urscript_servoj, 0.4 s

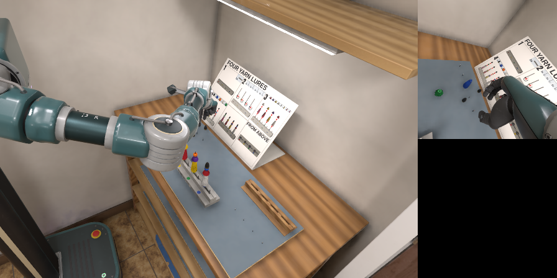R joints 78 28 -91 81 73 -44 9, 629 25 123, 3 0 -100, 66 75 1, 33, tips 15 23 124, 24 71 125, 6 71 125, -10 40 66, -21 39 60. Torso joints 738. Camera 239 -706 750, 39 65 -66, 89 -44 10
servoj([1.3540, 0.4843, -1.5966, 1.4176, 1.2784, -0.7639, 0.1535])
rq_move(168)
set_thumb([0.015, 0.023, 0.124])
set_index([0.024, 0.071, 0.125])
set_middle([0.006, 0.071, 0.125])
set_ring([-0.010, 0.040, 0.066])
set_little([-0.021, 0.039, 0.060])
set_torso([0.738])

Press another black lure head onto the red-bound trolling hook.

servoj([1.2602, 0.1964, -1.4831, 0.8727, 1.6558, -0.8199, -0.6032])
set_thumb([0.015, 0.022, 0.124])
set_index([0.024, 0.070, 0.125])
set_little([-0.021, 0.039, 0.059])
